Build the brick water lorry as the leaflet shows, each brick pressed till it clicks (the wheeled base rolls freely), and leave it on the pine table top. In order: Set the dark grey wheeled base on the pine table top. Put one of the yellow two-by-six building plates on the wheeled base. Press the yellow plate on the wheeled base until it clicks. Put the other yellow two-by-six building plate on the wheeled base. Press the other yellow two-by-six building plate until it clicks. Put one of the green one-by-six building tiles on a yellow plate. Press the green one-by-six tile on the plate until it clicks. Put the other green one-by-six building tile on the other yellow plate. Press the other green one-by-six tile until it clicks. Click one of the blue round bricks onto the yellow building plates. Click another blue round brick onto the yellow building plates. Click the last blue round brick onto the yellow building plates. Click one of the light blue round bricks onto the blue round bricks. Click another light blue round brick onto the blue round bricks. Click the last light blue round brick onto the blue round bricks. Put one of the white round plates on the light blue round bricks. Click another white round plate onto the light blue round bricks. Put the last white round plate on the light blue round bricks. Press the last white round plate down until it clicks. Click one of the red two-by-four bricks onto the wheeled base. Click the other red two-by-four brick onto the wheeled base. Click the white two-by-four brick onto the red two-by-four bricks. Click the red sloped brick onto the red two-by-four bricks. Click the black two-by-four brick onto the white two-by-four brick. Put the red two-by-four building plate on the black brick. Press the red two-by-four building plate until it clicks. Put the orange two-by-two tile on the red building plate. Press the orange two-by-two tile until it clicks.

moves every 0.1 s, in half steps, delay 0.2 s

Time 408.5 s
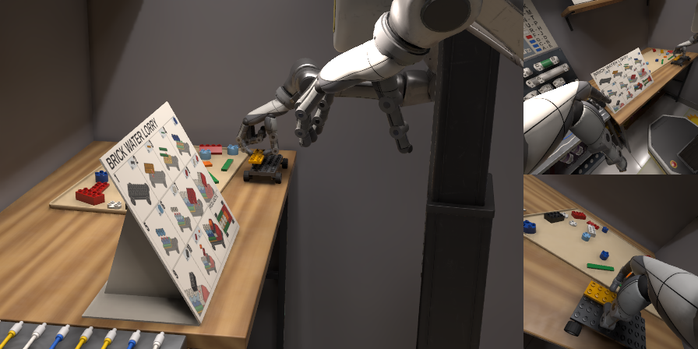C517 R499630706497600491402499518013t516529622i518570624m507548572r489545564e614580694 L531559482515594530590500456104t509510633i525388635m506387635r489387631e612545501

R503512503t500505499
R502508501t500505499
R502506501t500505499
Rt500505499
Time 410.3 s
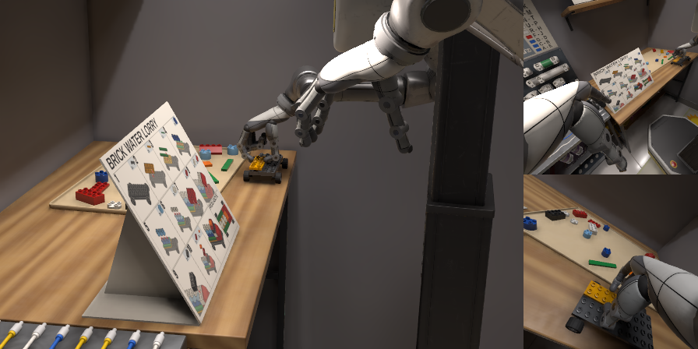C517 R499634706496599489402498517013t516529623i518570624m507548572r489545564e614579694 L531559482515594530590500456104t509510633i525388635m506387635r489387631e612545501

R499508502t500506499i501495498r500500499
R502506501t500508499i501494498m500500499r500500498
R507506501t500509499m500500498r500501497
Rt500510498i501493498m500500497
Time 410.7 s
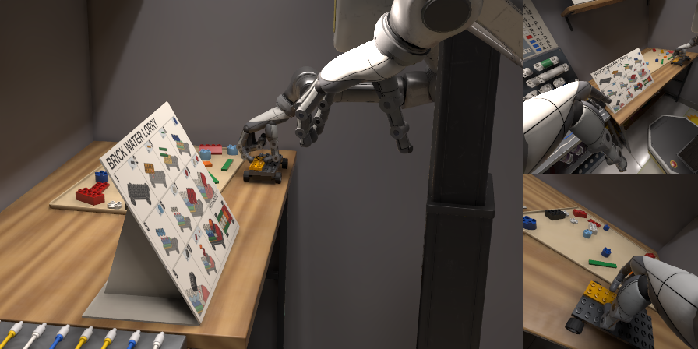C517 R499635706496599489402498517014t516528622i518569623m507548572r489545564e614579694 L531559482515594530590500456104t509510633i525388635m506387635r489387631e612545501

R504508501t500509498i501491497m500501497r500501498
R502508501t500509498
R502508501498500499500t500509498
Rt500509498
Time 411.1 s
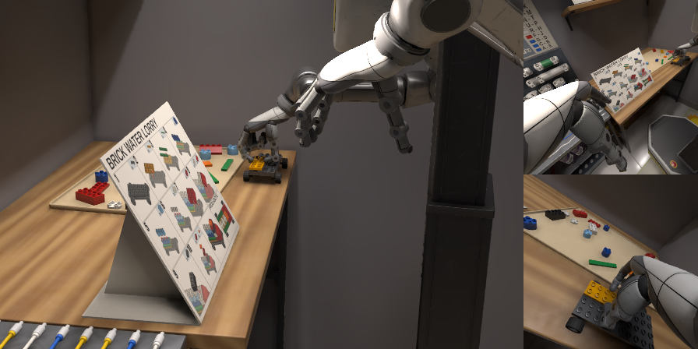C517 R499635706496599489401498517013t516530623i518570624m507548568r489546561e614579694 L531559482515594530590500456104t509510633i525388635m506387635r489387631e612545501

Rt500509498
Rt500509498i501492497
R504504501500502500500t500510497
R504500501500504500500t500510497
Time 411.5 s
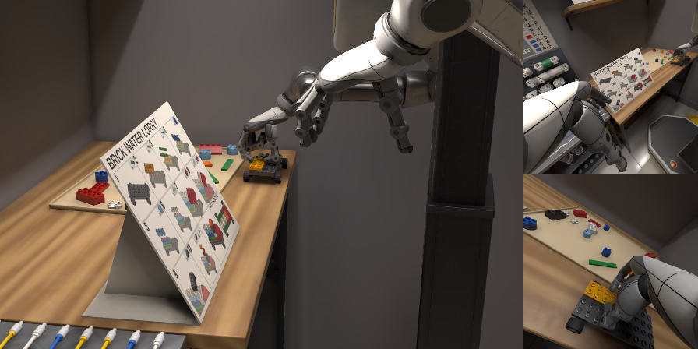C517 R499635706496599489401498517014t516529623i518570624m507549568r489546561e614579695 L531559482515594530590500456104t509510633i525388635m506387635r489387631e612545501

R502498501t500510497
R500498503t500507498i501494498
R500500503t500505499i501496499m500500501
R502504501t500505499m500499502r500499502
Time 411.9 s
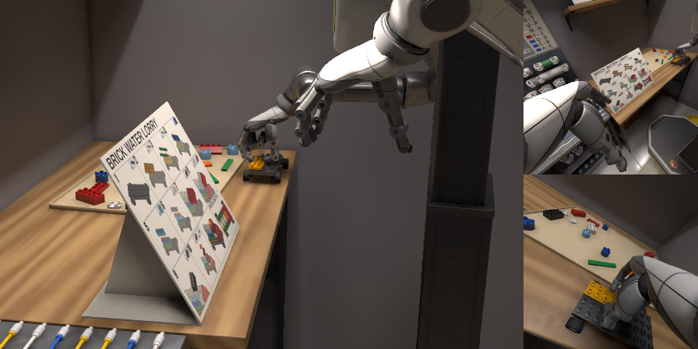C517 R499634706496599489402499519014t516529623i518570624m507549568r489546561e614580693 L531559482515594530590500456104t509510633i525388635m506387635r489387631e612545500

R502506501t499505498m500499503
R502508501t499505498i500496498r500499503
R502508501t499505498m500500502
R502508501t500506498
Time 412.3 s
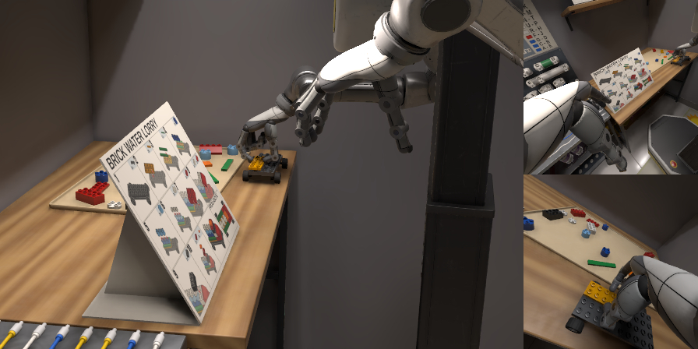C517 R499634707496599489402498519013t516529623i518570624m507548570r489545562e614580694 L531559482515594530590500456104t509510633i525388635m506387635r489387631e612545501

Rt500507498i501495498
R507506501t500508498i501494498m500500498r500501498
Rt500509498m500500497
R504506501t500509498i501492497r500501497
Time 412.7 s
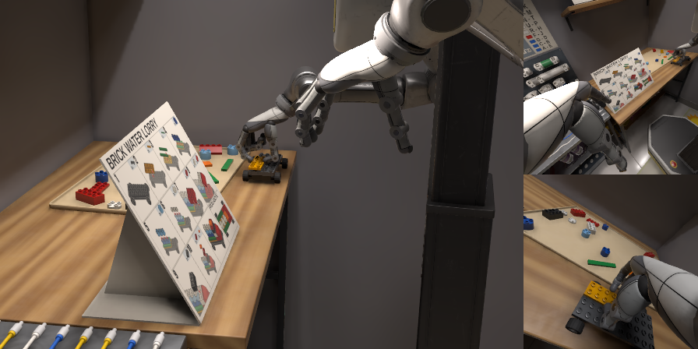C517 R498635707496599489402498519014t516529622i518570623m507548572r489545564e613580694 L531559482515594530590500456104t509510633i525388635m506387635r489387631e612545501

R502506501t500509498m500501498
Rt500509498
Rt500509498
Rt500509498
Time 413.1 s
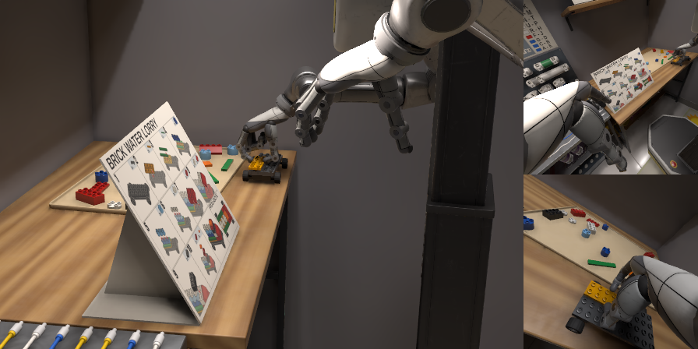C517 R499635707496599489402498519014t516529622i518570623m507548568r489546561e614580694 L531559482515594530590500456104t509510633i525388635m506387635r489387631e612545501

Rt500509498
R503502500500502500500t500510498
R504498501t500510498
R502498501500502500500t500508498i501493498
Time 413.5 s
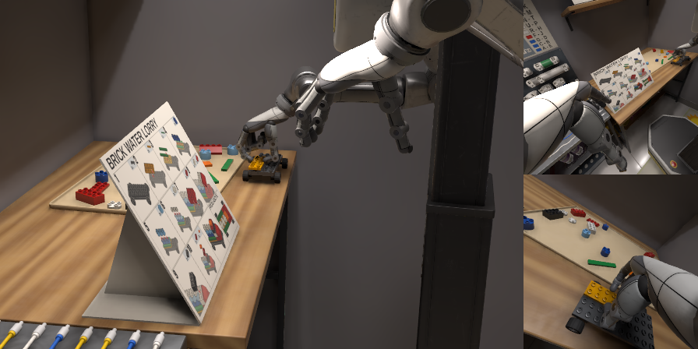C517 R499635707496599489402498519014t516529622i518570623m507549568r489546561e613580694 L531559482515594530590500456104t509510633i525388635m506387635r489387631e612545500

R500498503t500505498i501495498
R500502503t500505499i501496499m500499501r500500501
Rt500505499m500499502r500499502
R502506501t499505499m500499503r500499503
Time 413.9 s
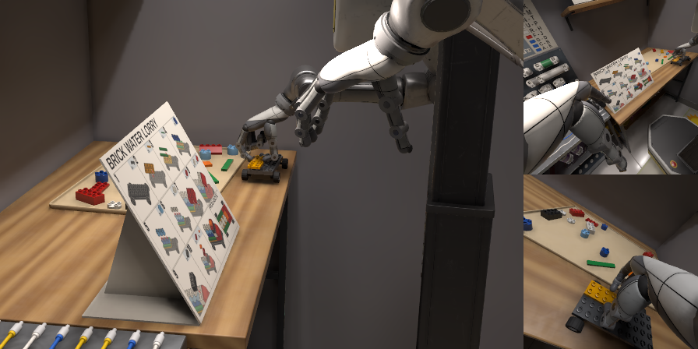C517 R498634707496599489402499520014t516530623i518570624m507549568r489546561e613580693 L531559482515594530590500456104t509510633i525388635m506387635r489387631e612545500

R502508501t499504498
R502508501t499505498i500495498m500500502
R500508503t500506498i501494498
R504506501t500507499m500500499r500500499
